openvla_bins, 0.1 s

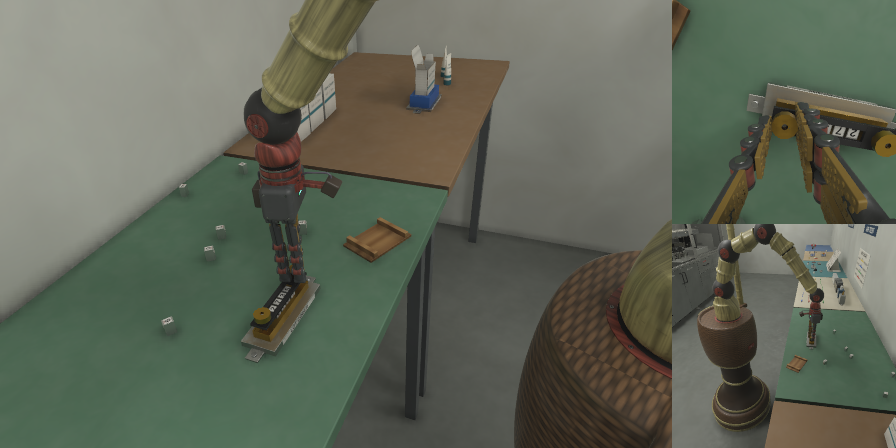R -73 72 875, 7 82 57, -17 57 -81, 25. Base. Camera 618, -7 -82 -57

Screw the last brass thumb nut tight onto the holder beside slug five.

128 128 128 131 165 153 35 128 128 128
